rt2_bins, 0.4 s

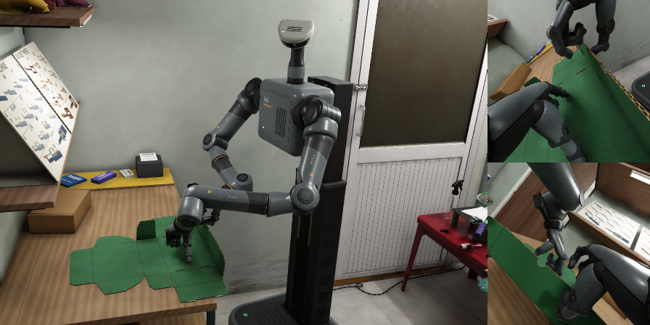R 456 83 72, 59 10 -80, 79 15 60, 28, tips 18 16 108, 27 77 109, 6 44 75, -13 41 67. L 547 150 12, 0 -1 -100, -9 100 -1, 77, tips 14 16 120, 30 -112 121, 6 -44 75, -13 -40 67. Base. Camera 973 1406 807, -43 -84 -34, -89 45 4

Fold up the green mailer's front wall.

0 156 122 123 134 103 128 185 128 128 128 128 128 128 128 128 128 128 128 128 128 128 128 128 128 128 90 130 126 128 127 132 129 128 128 128 128 128 128 128 128 128
